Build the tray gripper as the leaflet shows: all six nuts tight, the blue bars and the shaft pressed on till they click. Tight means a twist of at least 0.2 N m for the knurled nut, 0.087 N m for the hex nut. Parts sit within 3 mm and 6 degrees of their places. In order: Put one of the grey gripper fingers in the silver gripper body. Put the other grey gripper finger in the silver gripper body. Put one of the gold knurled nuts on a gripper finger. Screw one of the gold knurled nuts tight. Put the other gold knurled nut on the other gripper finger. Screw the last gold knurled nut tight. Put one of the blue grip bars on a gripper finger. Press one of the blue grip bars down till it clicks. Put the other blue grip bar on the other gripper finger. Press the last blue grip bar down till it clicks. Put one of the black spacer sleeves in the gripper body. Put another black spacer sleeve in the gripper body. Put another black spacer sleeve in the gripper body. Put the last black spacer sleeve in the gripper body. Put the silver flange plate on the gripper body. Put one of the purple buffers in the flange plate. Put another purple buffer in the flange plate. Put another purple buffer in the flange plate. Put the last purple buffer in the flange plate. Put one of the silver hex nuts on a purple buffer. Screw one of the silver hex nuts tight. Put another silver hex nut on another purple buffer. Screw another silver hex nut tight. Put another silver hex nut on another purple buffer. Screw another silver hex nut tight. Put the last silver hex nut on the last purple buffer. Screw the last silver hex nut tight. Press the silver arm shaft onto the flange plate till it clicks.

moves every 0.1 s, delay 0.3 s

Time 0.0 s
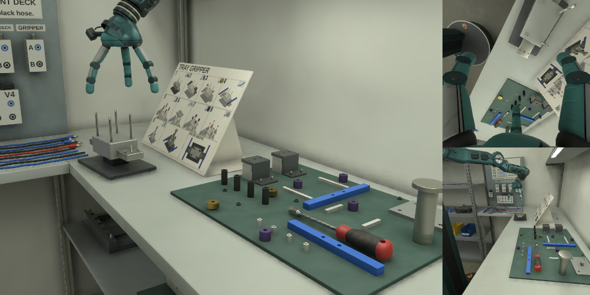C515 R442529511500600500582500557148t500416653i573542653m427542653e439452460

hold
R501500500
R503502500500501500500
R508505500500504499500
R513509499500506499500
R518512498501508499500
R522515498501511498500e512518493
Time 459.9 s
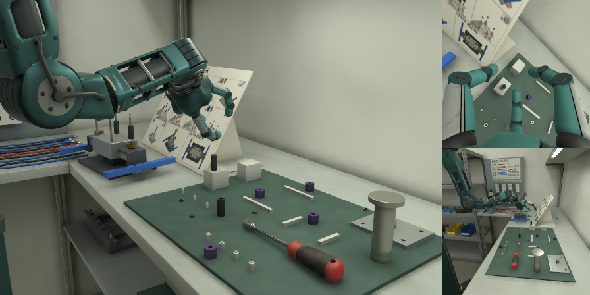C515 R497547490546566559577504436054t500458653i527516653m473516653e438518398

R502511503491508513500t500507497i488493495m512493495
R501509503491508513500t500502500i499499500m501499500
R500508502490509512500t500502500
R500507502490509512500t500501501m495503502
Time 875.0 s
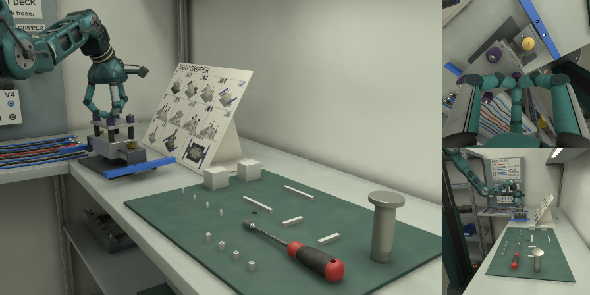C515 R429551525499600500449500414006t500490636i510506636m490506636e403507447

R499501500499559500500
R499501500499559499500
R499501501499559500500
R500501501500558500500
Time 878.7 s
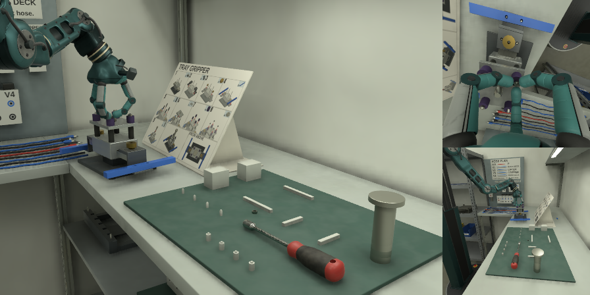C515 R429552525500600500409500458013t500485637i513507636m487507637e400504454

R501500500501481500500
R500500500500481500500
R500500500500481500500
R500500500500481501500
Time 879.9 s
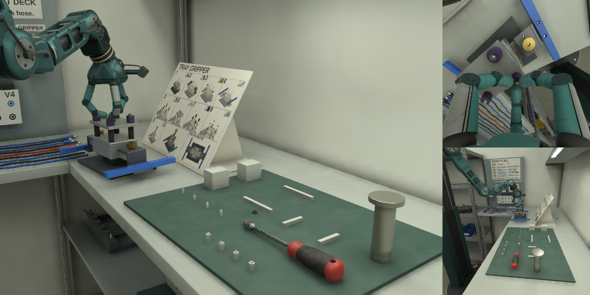C515 R429552525500600500455500411013t500485637i513507636m487507637e403507447

Rt500505500i495497500m505497500
Rt500501499i498499498m502499498
R500501500500504500500t500502497i496498496m504497496
R500502500499523500500t500502497i495497495m505497495
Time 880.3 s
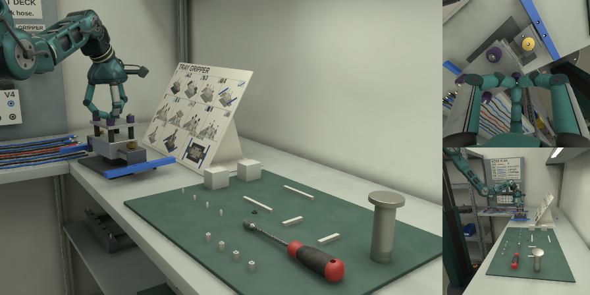C515 R429552525500600500455500411006t500489637i510506637m490506637e403507447

R500501500499544500500t500501498i497498497m503498497
R500501500500556500500i497498498
R500501500500559499500t500502499m504498497
R500501500499559499500
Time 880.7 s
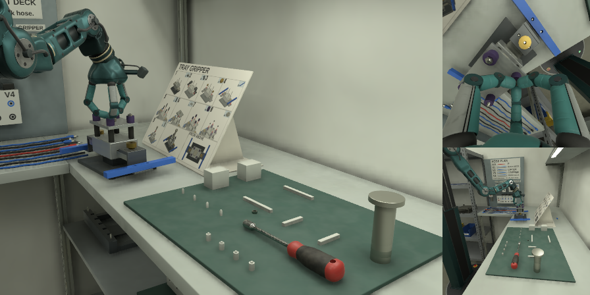C515 R429552525499600499437499422005t500490636i510506636m491505636e402507448

R500501501499559500500t500503499i496498498
R500501501500559500500
R500501501500557499500
R500501501499552500500
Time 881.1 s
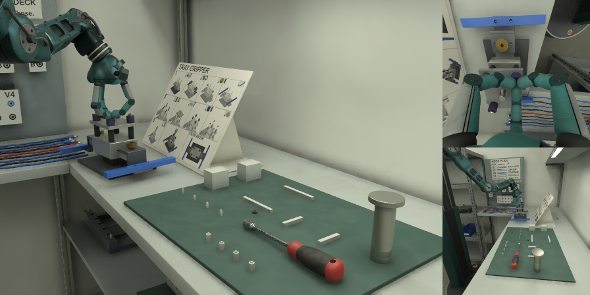C515 R429552525499600500400499495005t500489636i510506636m491505636e400501458

R500501501499547501500
R500501501500538501500
R500501501500521500500
hold
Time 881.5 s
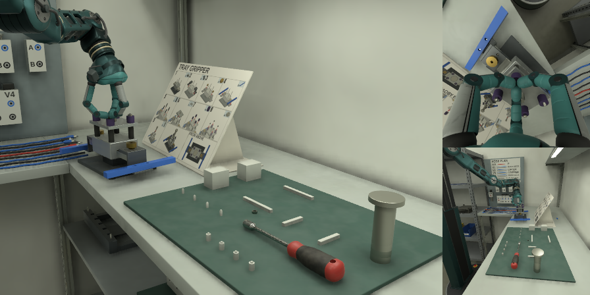C515 R429552525500600500425500566005t500489636i510506636m491505636e403487471

hold
hold
Rt500502499i498499498m503498498
R500501501500498501500t500501500i499500500m501500500
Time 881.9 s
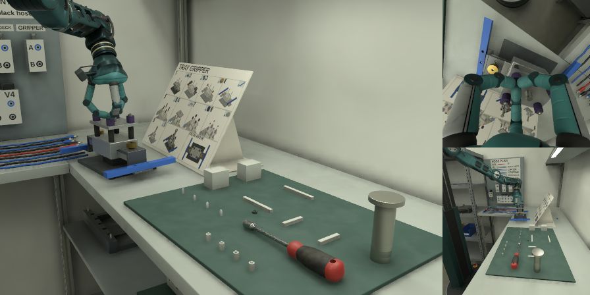C515 R429552525500600499446501584005t500489636i510506636m491505636e406476478

R500501501500492501500t500499500i501500500m499500500
R500501501501485500500t500498500i502501500m498501500
R500501501501481500500t500497500i502501500m497502500
R499501500500480500500t500497500i502501500
R500500500500480500500i502501500
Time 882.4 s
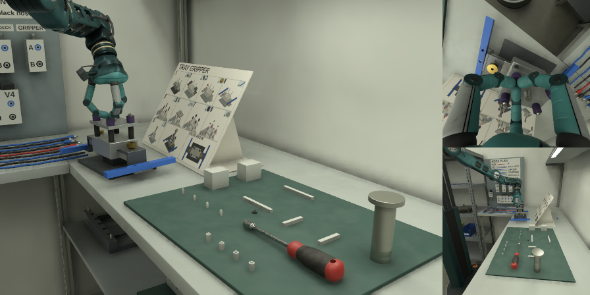C515 R429552525499600499440500580006t500489636i510506636m491505636e406476478

R500500500500480500500m499501500
R500500500501480500500
R500500500501480500500
R500500500500481500500t500499501
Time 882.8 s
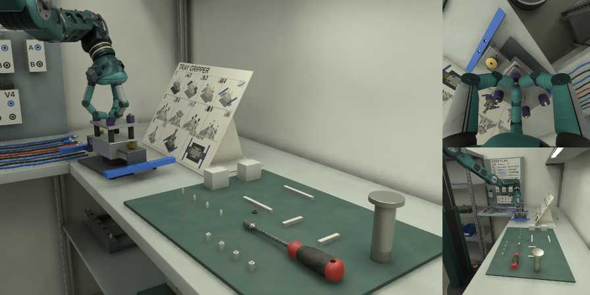C515 R429552525500600499420500560012t500486636i512507636m488507636e403485472

R500500500500481500500
R500500500500481500500
R500501500500481500500
R500500500501481500500
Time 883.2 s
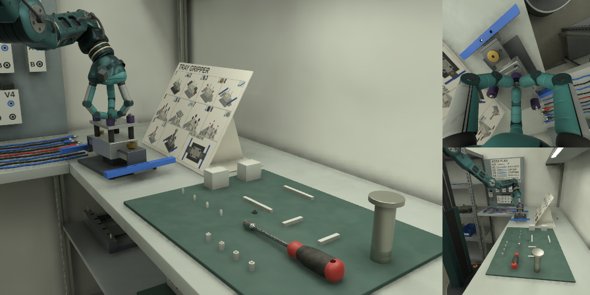C515 R429552525500600499407500536013t500485636i513507636m487507636e401492467

R500500500501480500500
R500500499500481500500
R500500500500481500500
R500500500501481500500
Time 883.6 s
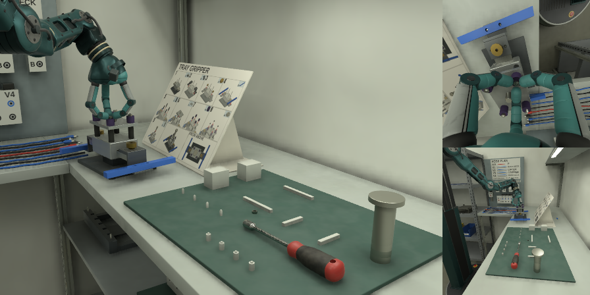C515 R429552525500600499400500509013t500485637i513507636m487507636e400496463

R500500500501481500500
R500500500500481500500
R500500500500481500500
R500500500500481500500
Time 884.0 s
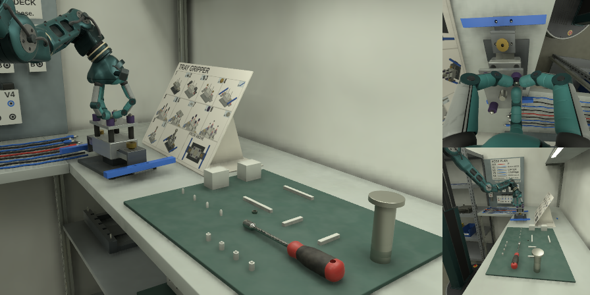C515 R429552525500600500402500481013t500485637i513507636m487507636e400501458

R500501499500481500500
R500500500500481500500
R500500500501481500500
R500500500501480500500
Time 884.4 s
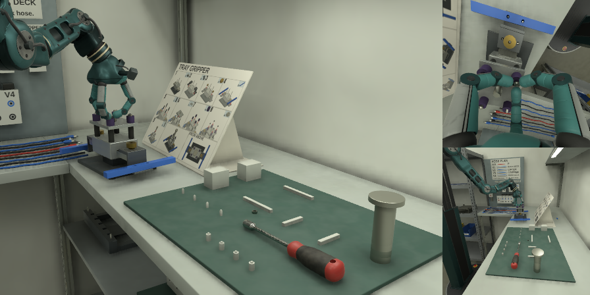C515 R429552525500600499411500454013t500485637i513507636m487507636e400503454

R500500499500481500500
R500500499500481501500
R500500500500481501500
R501500500500481500500
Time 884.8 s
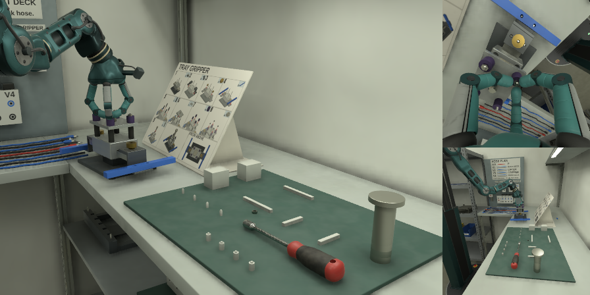C515 R429552525501600500427500431013t500485637i513507636m487507636e401506450

R501500500501482500500
R500500500501488500500
hold
hold
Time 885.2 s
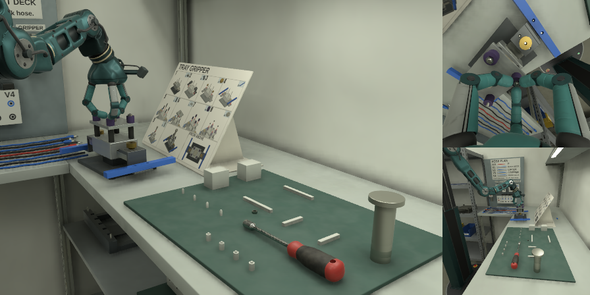C515 R429552525500600499448500414013t500485637i513507636m487507636e402507448

hold
Rt500505500i496498500m504498500
hold
Rt500505500i496498500m504498500
Rt500505500i501500500
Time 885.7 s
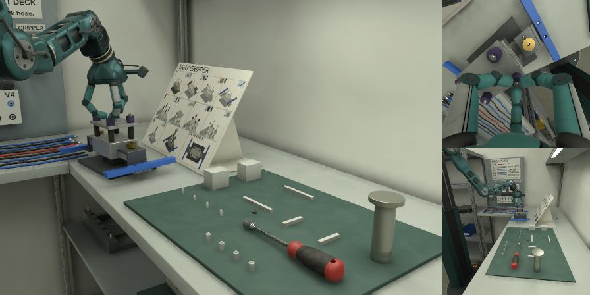C515 R429552525500600500455500411013t500485637i513507636m487507636e403507447

R500500500499501500500t500501499i498499499m502499499
R500501500499504500500t500502497i496497496m504497496
R500501499499523500500i495497497
R500501499500544500500t500501499i497498498m503498498
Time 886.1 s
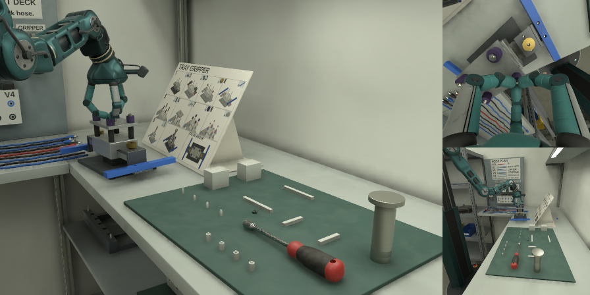C515 R429552525500600500455501411006t500490637i511506637m490506637e403507447

R499501500500556500500t500502499
R499501500500558500500m504498498
R500501501500559500500i497498498
R500501501500559499500
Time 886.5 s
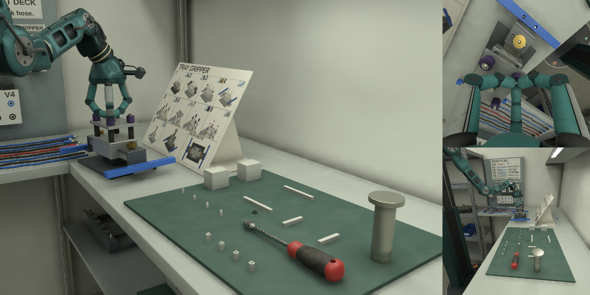C515 R429552525500600499422499437005t500490636i510506636m490506636e401506450

R500501501499559499500
R499501501499557500500
R500501501499552500500
R500501501500547501500
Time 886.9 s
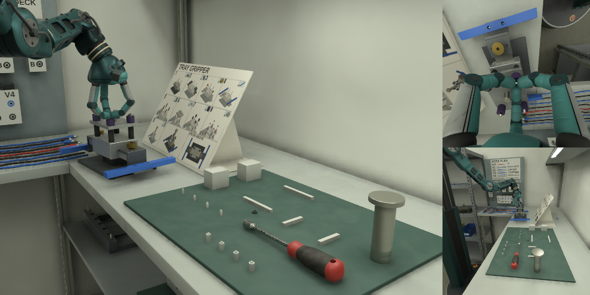C515 R429552525500600500401500516005t500490636i510506636m490505636e400498461

R500501501500538501500
R500501501500521501500
hold
R499501501500501501500
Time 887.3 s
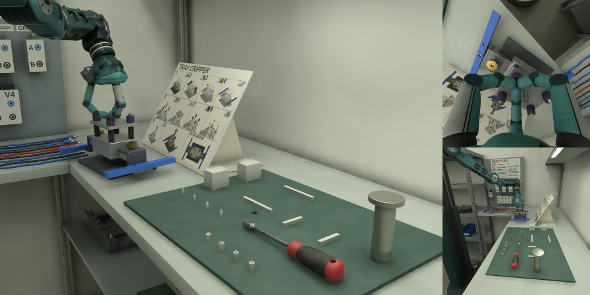C515 R429552525501600500436500577005t500490636i510506636m491505636e404483474

hold
hold
Rt500501499i498499499m502499498
R500501501500498500500t500501500i499500500m501500500
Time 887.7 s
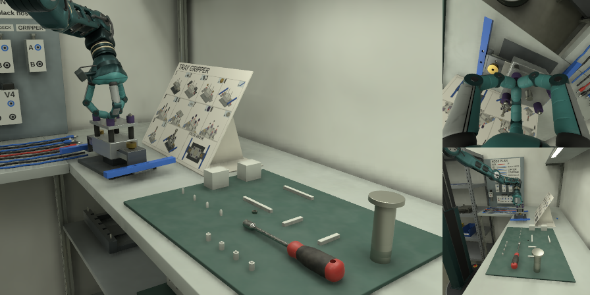C515 R429552525501600500446500584005t500490636i510506636m491505636e406476478

R500501501500492500500t500499500i501500500m499500500
R499501501500485501500t500498500i502501500m498501500
R499502500500481501500t500497500i502501500m497502500
R500501500500480500500t500497500i502501500
R500500500500480500500
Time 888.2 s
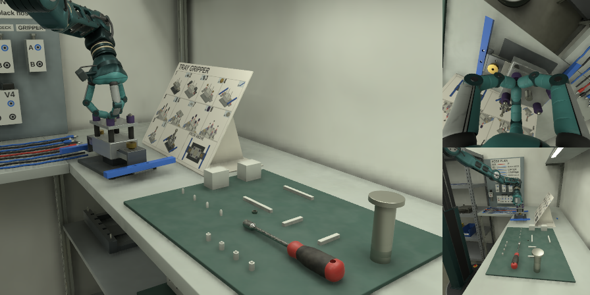C515 R429552525501600500442501582006t500489636i510506636m491505636e405477477

R500500500500480500500m499501500
R500500500501480500500
R500500500501481500500t500499501
R500500499500481500500
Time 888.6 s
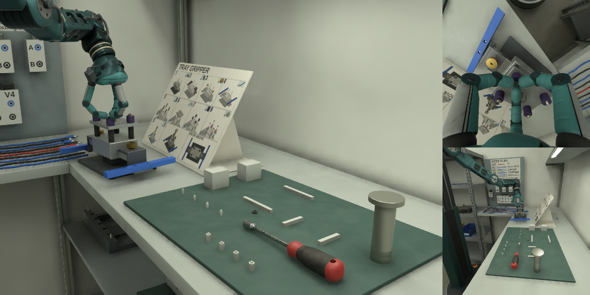C515 R429552525500600499422500563011t500486636i512507636m488507636e403485472

R500500500500481500500i501500501
R500500500500481500500
R500500500500481500500
R500501500500481500500
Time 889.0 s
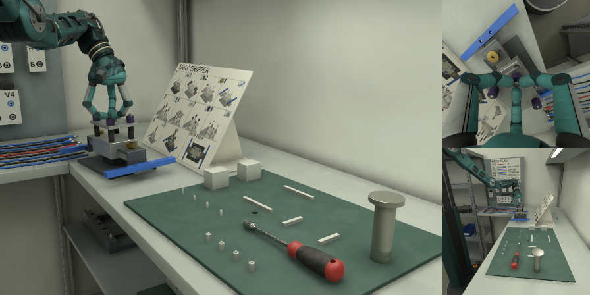C515 R429552525500600500408500539012t500485636i512507636m487507636e401492467

R500500500501481500500
R500500500501481500500
R500500500500481500500
R500500500500481500500
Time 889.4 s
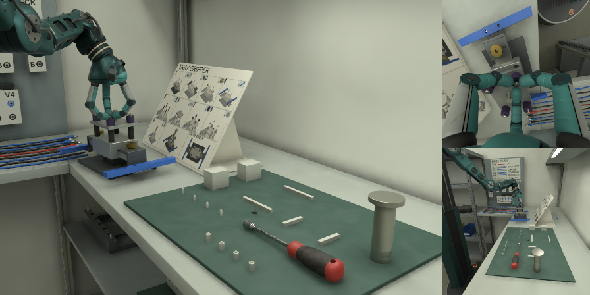C515 R429552525500600499401500512013t500485637i513507637m487507636e400496462

R500501499500481500500
R500500500501480500500
R500500500501480500500
R500500500500481500500
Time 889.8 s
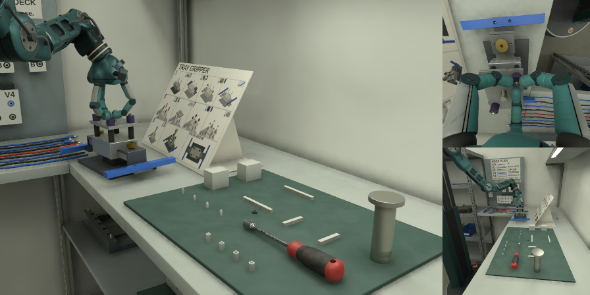C515 R429552525500600499401500484013t500485637i513507637m487507636e400500458

R500500499500481500500
R500500500501481500500
R500500500501481500500
R500500500500481500500
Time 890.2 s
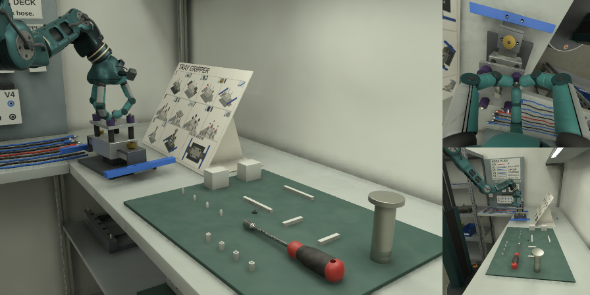C515 R429552525500600500410500457013t500485637i513507637m487507636e400504453

R501500500500481500500
R500500500500481501500
R500500500500481501500
R500500500500481500500
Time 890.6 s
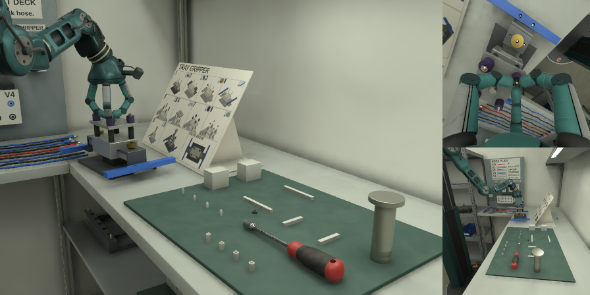C515 R429552525500600500425500434013t500485637i513507637m487507636e401506450

R500500500500482500500
R500500500501488500500
hold
hold
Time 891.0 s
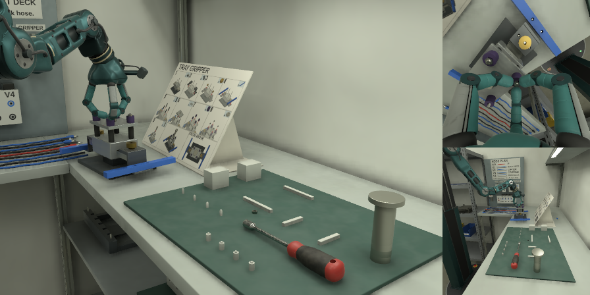C515 R429552525500600500446500416013t500485637i513507637m487507636e402507448

hold
Rt500503500i497498500m502499501
Rt500505500i495497500m504498501
Rt500505500m504498500
Rt500505500i500500499m505497500
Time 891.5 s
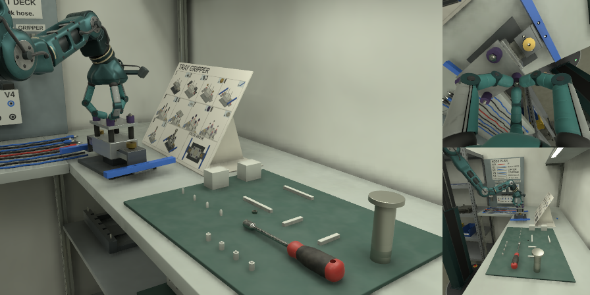C515 R429552525500600501455501411013t500485637i513507637m487507636e403508447

R500500500499501500500t500500499i499499499m501499499
R500501500499505500500t500502498i496498497m504498497
R500501499499523500500i495497497
R500501499500544501500
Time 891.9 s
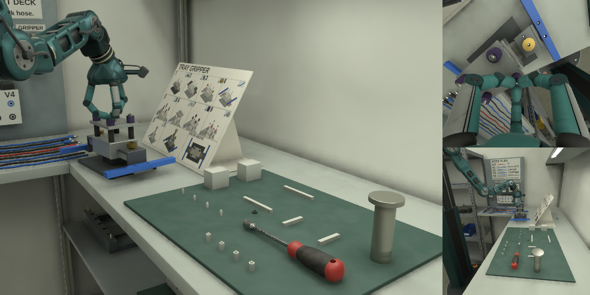C515 R429552525500600501455501411006t500490637i510506637m490506637e403507447

R499501500500555500500
R499501500500558500500m504498497
R499501501499559500500t500503498
R500501501499559500500
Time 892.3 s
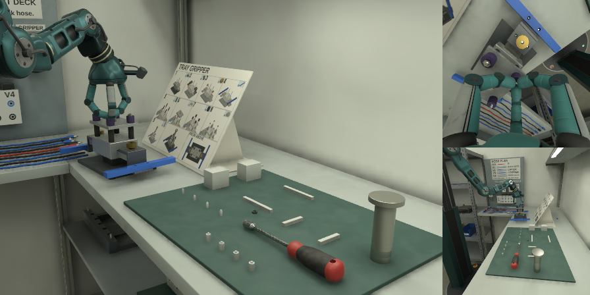C515 R429552525499600500429499429005t500490636i509505636m490506637e401506449

R500501501499559500500
R500501501499558500500
R500501501499554500500
R500501501499549500500
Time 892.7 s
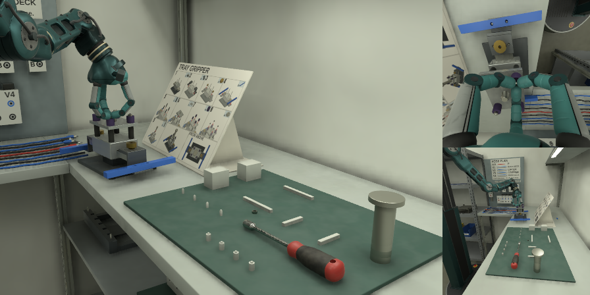C515 R429552525499600501400499505005t500490636i510506636m491505636e400498461

R500501501499537500500
R500501501499520501500
R500501501500506501500
hold
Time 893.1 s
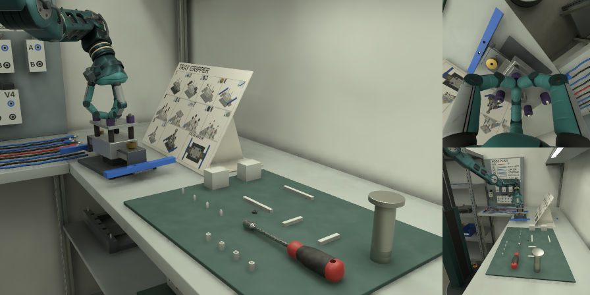C515 R429552525500600501432500573005t500490636i510506636m491505636e404483474

hold
hold
Rt500501500i498498499m502499499
R500501501500498501500t500500501i499500500m501500500
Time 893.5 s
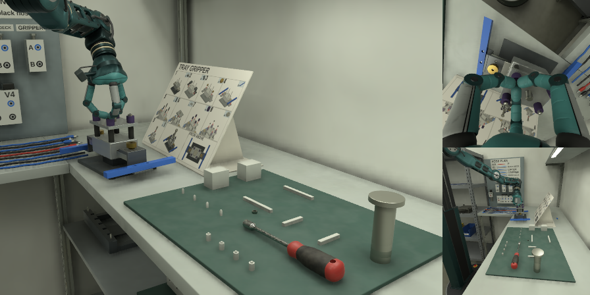C515 R429552525501600500446500584005t500490636i510506636m491505636e406477477

R500501501500492501500t500499500i501500500m499501500
R500501501500485500500t500498500i502501500m498501500
R500501500500481500500t500497500i503501500m497502500
R499501500500480500500t500497500
R499501500500480500500i502501500
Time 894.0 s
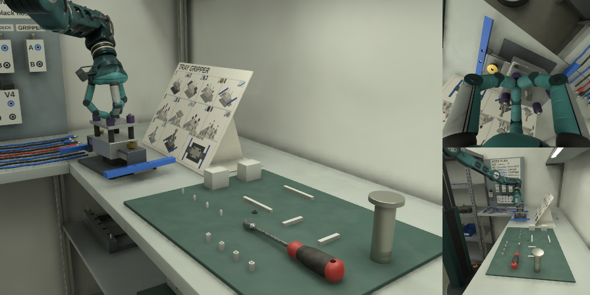C515 R429552525500600500442500582006t500489636i510506637m491505636e406478477

R500500499500481500500m499501500
R500500499500481500500
R500500500500481500500
R500500500500480500500t500499501
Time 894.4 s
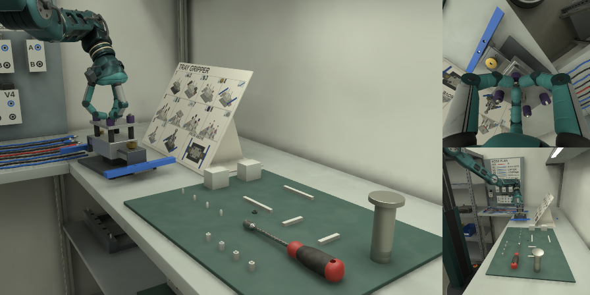C515 R429552525500600500422500563012t500486636i512507637m488507636e403486472

R500500500501480500500
R500500500501481500500
R500500500500481500500
R500500500500481500500
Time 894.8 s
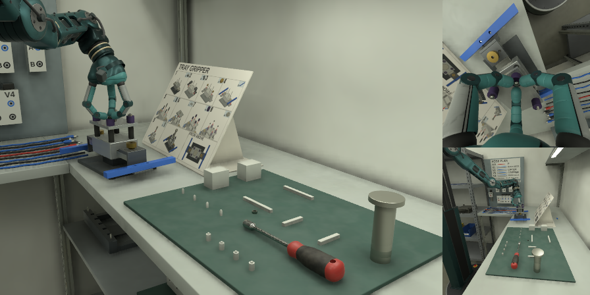C515 R429552525500600499408500539013t500486636i513508637m487507636e401492467

R500500500500481500500
R500500500500481500500
R500500500501481500500
R500500500501481500500
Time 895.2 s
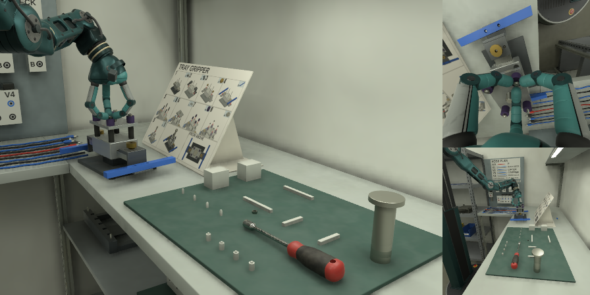C515 R429552525500600500401500512013t500485637i513508637m487507636e400497462

R500501499500481500500
R500500500500481500500
R500500500500481500500
R501500500501481500500
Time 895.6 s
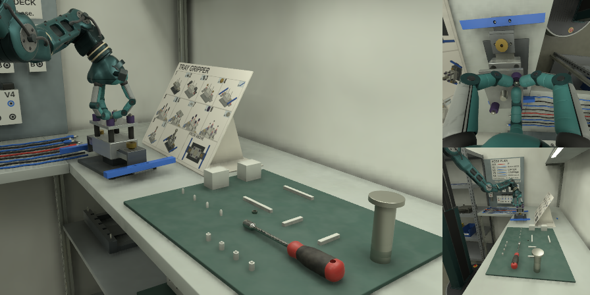C515 R429552525500600500401500484013t500485637i513508637m487507636e400501458

R500501499501481500500
R500500500500481500500
R500500500500481500500
R500500500500480500500
